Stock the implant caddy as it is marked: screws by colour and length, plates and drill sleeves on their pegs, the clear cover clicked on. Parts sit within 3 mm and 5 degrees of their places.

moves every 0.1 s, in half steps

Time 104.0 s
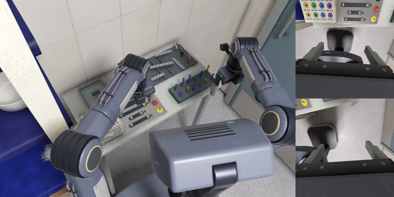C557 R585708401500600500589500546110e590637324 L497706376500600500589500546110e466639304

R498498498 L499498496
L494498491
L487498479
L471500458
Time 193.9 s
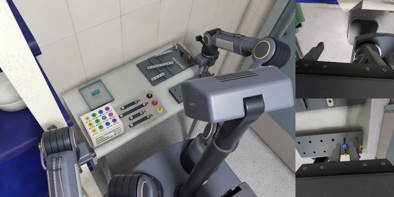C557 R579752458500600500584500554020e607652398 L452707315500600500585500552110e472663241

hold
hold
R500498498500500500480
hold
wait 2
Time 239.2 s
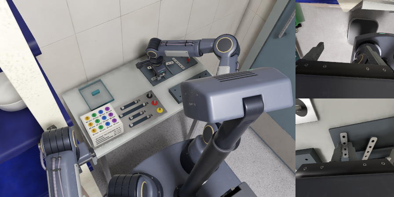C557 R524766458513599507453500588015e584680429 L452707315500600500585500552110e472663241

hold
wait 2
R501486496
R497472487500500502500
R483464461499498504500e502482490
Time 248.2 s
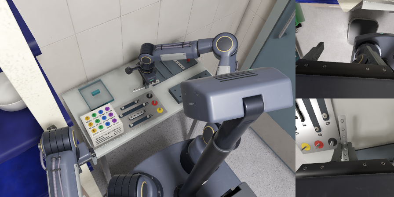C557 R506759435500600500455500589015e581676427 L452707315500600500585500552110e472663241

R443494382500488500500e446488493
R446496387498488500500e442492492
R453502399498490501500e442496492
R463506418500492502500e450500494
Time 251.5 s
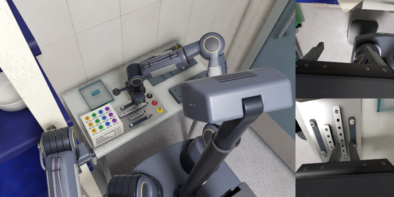C557 R497760414500600500455500589022e569673425 L452707315500600500585500552110e472663241

R573486588500550500500e575486496
R577494594500554500500e572488493
R577496596500556500500e564488491
R577496596500556500500e556492491
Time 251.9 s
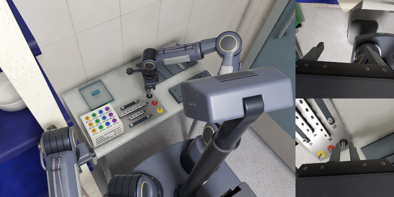C557 R512758433500600500491500600022e584671424 L452707315500600500585500552110e472663241

R578496598500556500500e550496490
R577498596500554500500e541500492
R577498596502554499500e534504496
R575498593502554499500e529508499
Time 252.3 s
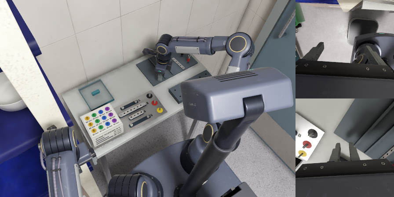C557 R526758452500600499527501596022e594670422 L452707315500600500585500552110e472663241

R575498593500554500500
R575498595500556500500
R572498590500554500500
R565502578500544500500
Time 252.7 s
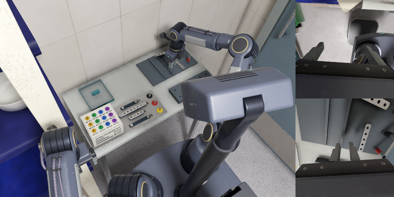C557 R544758474500600499566501575022e598673423 L452707315500600500585500552110e472663241

R552506563502534500500
R533512539502520499500
R516514518
R505508505
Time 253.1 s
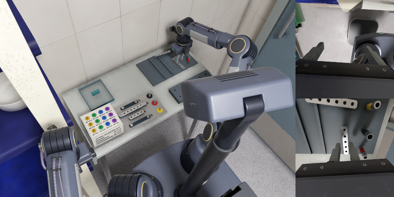C557 R552760484500600500578500563022e598677425 L452707315500600500585500552110e472663241

R502502500500500500500
hold
hold
R500510498e507510504
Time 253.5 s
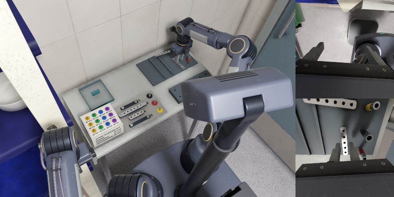C557 R552761484500600500578500563022e598677426 L452707315500600500585500552110e472663241

R501522496
R501528496
R500524498
R500516498
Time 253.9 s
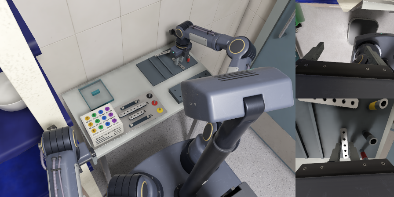C557 R552766484500600500578500563022e598680427 L452707315500600500585500552110e472662241

R500508498
hold
R502500499
R502500499502502500478
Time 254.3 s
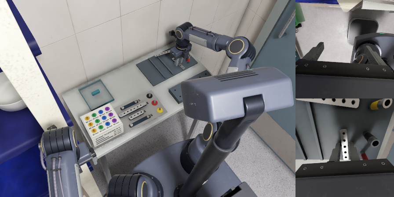C557 R552767484500600500578500563022e598681427 L452707315500600500585500552110e472663241

hold
R500498498500500500500
hold
hold
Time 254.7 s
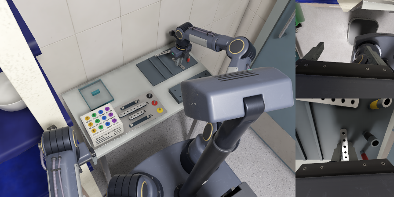C557 R552768484500600500578500563015e599681427 L452707315500600500585500552110e472663241

hold
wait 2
R497486495
R491474487500498500500
R471468468500484500500
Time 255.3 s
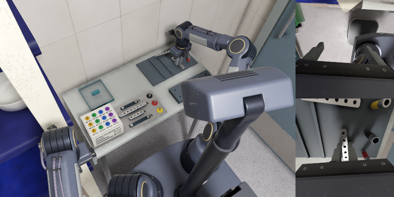C557 R551764482500600500577500564015e598679426 L452707315500600500585500552110e472663241

R450472444500470500500
R432478425500456500500
R425486415500448500500e485482492
R419490413500446500500e480490497
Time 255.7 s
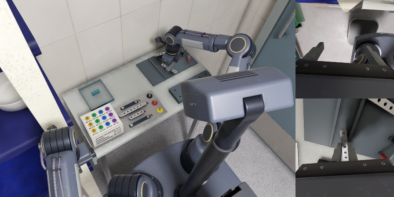C557 R536761467500600500553499585015e596674424 L452707315500600500585500552110e472663241

R421492414500446500500e473492499
R419492411500444500500e467492502
R422492410498446500500e464496505
R423492412498448500500
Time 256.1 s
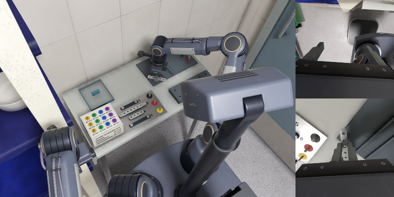C557 R519759449501600500515500599015e589672424 L452707315500600500585500552110e472663241

R419492411500446502500
R421494414500446502500
R421494412500444500500e440512508
R423496414500446500500e436516509
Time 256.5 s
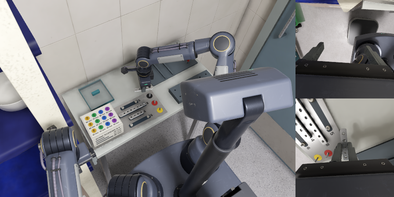C557 R502758431500600500475500597015e578673426 L452707315500600500585500552110e472663241

R425498415500448500500e431516505
R436502428500456502500e438516501
R451506442500466502500e449516499
R468510463500482500500
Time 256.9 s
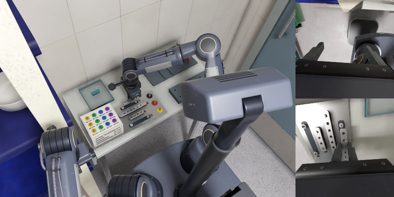C557 R489760417500600500448500585015e565677426 L452707315500600500585500552110e472663241

R483514479500494500500
R496510493
hold
hold
hold
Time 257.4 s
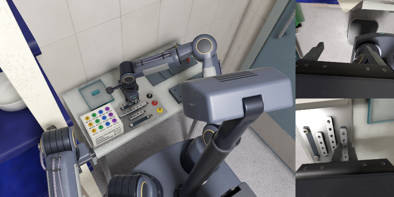C557 R488761415500600500448500585015e561678426 L452707315500600500585500552110e472663241

hold
hold
hold
R504498501
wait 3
R501500496
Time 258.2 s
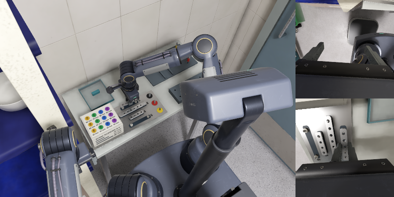C557 R488761416500600500448500585015e562678426 L452707315500600500585500552110e472663241

R501504496500500502500
R503510497
R502512499
R502514499
